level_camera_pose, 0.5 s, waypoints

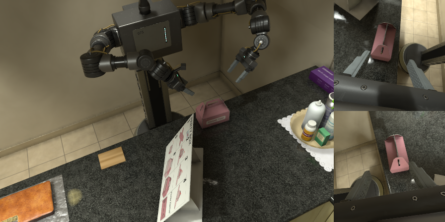R 9 958 1068, 61 76 20, 31 0 -95, 80. L 245 959 1135, -61 77 -20, -31 0 95, 80. Camera 1217, -7 72 69, 99 10 0
R502740517561576520531500405080 L561740534439577480469500595080

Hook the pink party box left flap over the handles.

done
